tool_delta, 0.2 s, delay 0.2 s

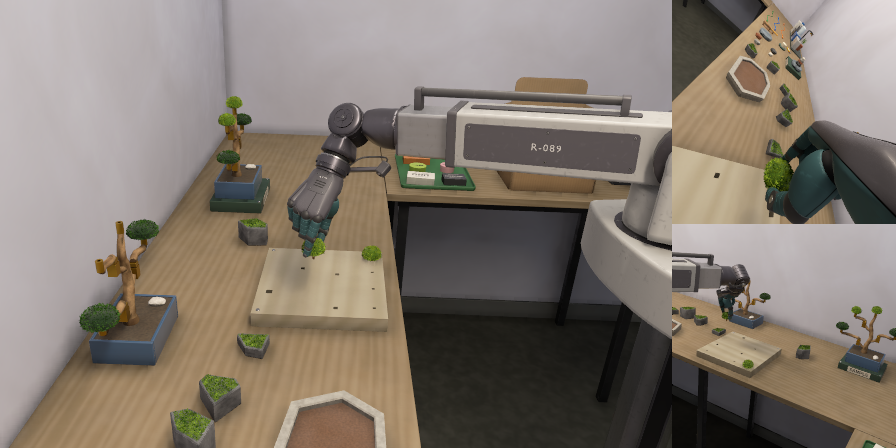R -26 492 964, -13 99 9, -43 2 -90, 15, tips 15 22 122, 15 71 123, 7 32 71, -8 28 65, -17 31 56. Base. Camera 622, 1 42 91, 100 -3 0

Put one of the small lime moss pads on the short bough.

R440573468504500516485t501512498i501488498m500500500r500500500l500500500 B500500500
